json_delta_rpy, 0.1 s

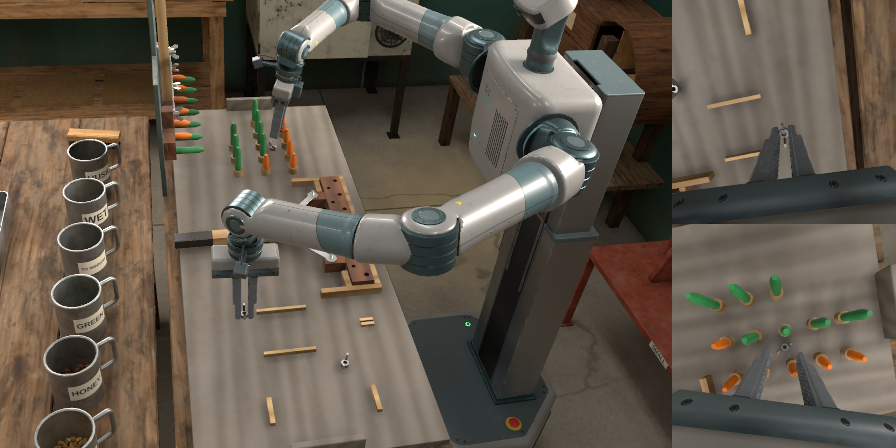R 573 -382 90, 13 -5 -99, -35 -94 0, 42. L 740 291 89, 1 1 -100, 100 -6 1, 15. Base. Camera 861 1321 1204, -21 -74 -64, -97 21 8

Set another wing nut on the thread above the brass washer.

{"left": {"position": {"x": -14.7, "y": -18.2, "z": 1.0}, "grip": 0.00}}
